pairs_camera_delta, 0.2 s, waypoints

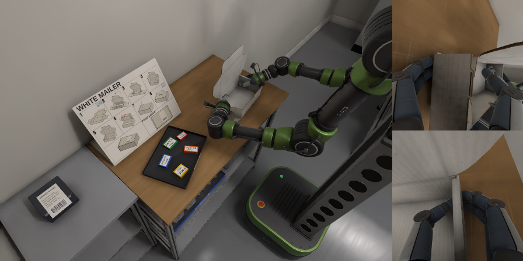R 252 -266 1349, -64 8 76, 58 -60 55, 5, tips 0 -7 142, 12 14 145, -12 15 146. L 114 -115 1196, 0 -18 98, 44 -88 -16, 93, tips 0 56 146, 12 -54 147, -12 -54 147. Base. Camera 929, 1 -61 -79

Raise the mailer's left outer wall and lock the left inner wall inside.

R: position x=+0 y=+7 z=+7 rotation rx=+0.7 ry=-2.2 rz=+0.7 grip=-5 thumb thumb_x=+0 thumb_y=+8 thumb_z=-4 index index_x=+0 index_y=-11 index_z=-4 middle middle_x=+0 middle_y=-11 middle_z=-4 | L: position x=+20 y=-38 z=-8 rotation rx=+11.6 ry=-8.8 rz=-5.8 grip=+1 thumb thumb_x=+0 thumb_y=+1 thumb_z=+0 index index_x=+0 index_y=-1 index_z=+0 middle middle_x=+0 middle_y=-1 middle_z=+0 | base forward=+1 left=-1 turn_left=+0.0
